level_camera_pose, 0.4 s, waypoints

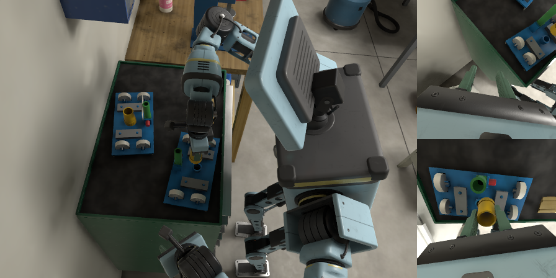R 27 918 539, -1 100 0, -16 0 99, 36. L -33 899 238, -33 83 45, 81 1 58, 44. Base. Camera 1023, 6 84 54, 100 -7 0
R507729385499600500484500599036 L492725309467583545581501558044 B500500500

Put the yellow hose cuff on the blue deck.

R508732381499600500483500598027 L492725310
